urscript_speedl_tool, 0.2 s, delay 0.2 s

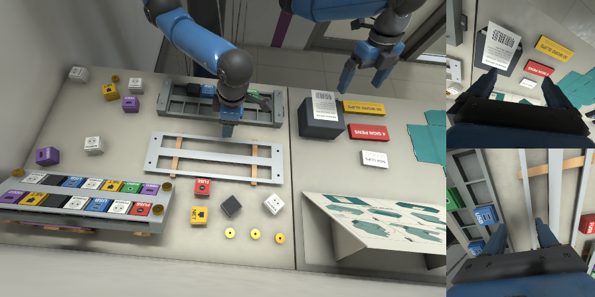R 47 564 332, 1 100 0, -8 0 -100, 60. L 415 473 418, 12 97 -22, 98 -8 18, 94. Base. Camera 644, 5 91 41, 100 -6 0

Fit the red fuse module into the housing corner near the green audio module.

speedl(in_tool([-0.076, 0.250, -0.003, 0.00, 0.00, 0.00]), a=5) # right
rq_move(92) # right
speedl(in_tool([0.000, 0.000, 0.000, 0.00, 0.00, 0.00]), a=5) # left
rq_move(0) # left
set_base([0.000, 0.000, 0.00])
